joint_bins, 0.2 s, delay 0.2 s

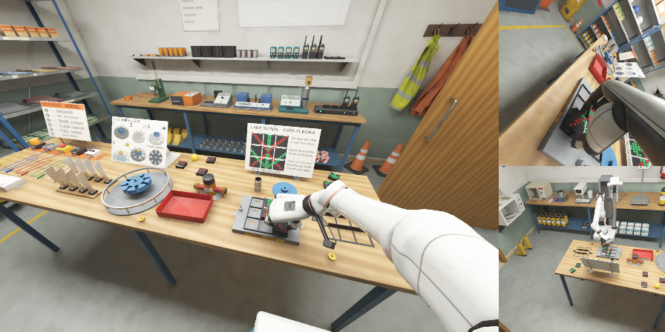R joints -1 -10 136 36 59 -145, 448 144 59, 31 1 -95, -3 100 0, 32, tips 22 30 176, 22 101 177, 9 64 89, -14 60 79, -31 59 72. Torso joints 453. Base. Camera 25 176 656, 79 18 -59, 23 -97 0

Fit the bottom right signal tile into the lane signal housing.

128 128 128 128 128 127 31 128 128 128 128 128 128 128 128 128 128 128 128 128 128 128 128 128 128 128
